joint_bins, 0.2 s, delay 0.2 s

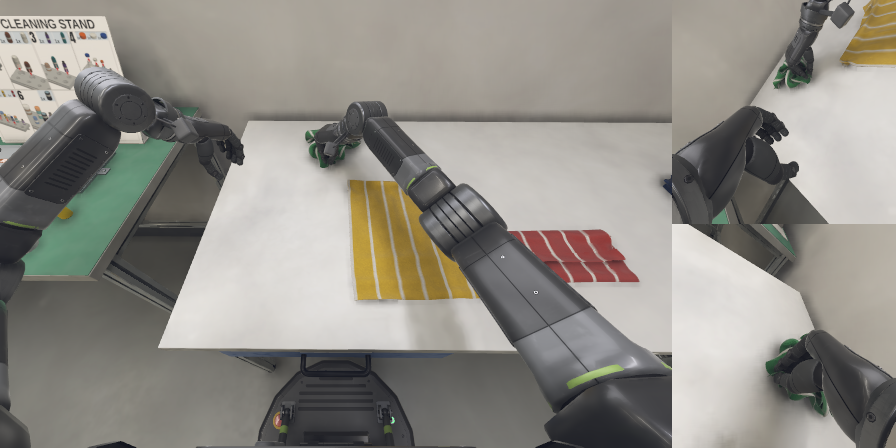R joints 76 -2 -46 36 54 -53 -28, 719 25 823, 17 0 -98, 63 76 11, 0, tips 15 38 126, 22 51 126, 3 51 126, -13 47 122, -28 49 110. L joints 71 52 -49 99 72 -74 8, 562 248 927, 1 -1 -100, -86 50 -1, 44, tips 15 -17 124, 21 -76 125, 4 -76 126, -12 -77 121, -28 -78 109. Torso joints 219. Base. Head 0 47. Camera 129 2 1296, 59 0 -81, 0 -100 0

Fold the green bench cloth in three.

129 128 128 130 127 126 131 1 128 128 128 128 128 128 128 128 128 128 128 128 128 128 128 128 129 129 127 130 128 126 117 128 128 128 128 128 128 128 128 128 128 128 128 128 128 128 128 128 128 128 128 128
